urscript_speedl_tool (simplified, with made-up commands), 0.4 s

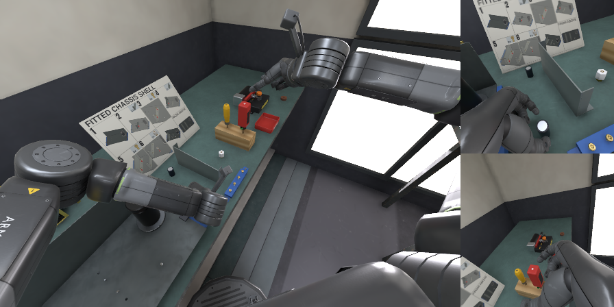R 86 249 522, -67 64 38, 49 0 87, 47, tips 15 4 125, 15 89 125, 6 44 74, -10 40 66, -21 39 60. L -91 581 339, 21 91 36, 86 0 -51, 27, tips 15 -18 124, 15 -76 126, 6 -44 74, -10 -40 66, -21 -39 59. Base. Head -16 47. Camera 632, -1 73 68, 100 1 0

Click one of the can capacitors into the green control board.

right: speedl(in_tool([0.000, 0.000, 0.000, 0.00, 0.00, 0.00]), a=5)
right: rq_move(130)
right: set_thumb([0.000, 0.000, 0.000])
right: set_index([0.000, 0.000, 0.000])
right: set_middle([0.000, 0.000, 0.000])
right: set_ring([0.000, 0.000, 0.000])
right: set_little([0.000, 0.000, 0.000])
left: speedl(in_tool([-0.008, -0.001, 0.036, 0.00, 0.00, 0.00]), a=5)
left: rq_move(183)
left: set_thumb([0.000, 0.000, 0.000])
left: set_index([0.000, 0.000, 0.000])
left: set_middle([0.000, 0.000, 0.000])
left: set_ring([0.000, 0.000, 0.000])
left: set_little([0.000, 0.000, 0.000])
set_base([0.000, 0.000, 0.000])
set_head([0.00, 0.00])
